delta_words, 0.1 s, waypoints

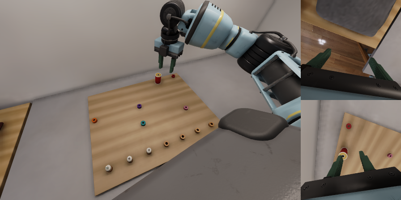R 74 310 458, 0 100 -1, 80 -1 -60, 48. L -544 238 -147, 0 100 0, 87 0 50, 110. Base. Head -30 50. Camera 419, 0 77 64, 100 0 0

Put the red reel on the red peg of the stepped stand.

R left 28 down 16 away 8 tipaway 0 L right 0 tipaway 0 B500500500 E504499
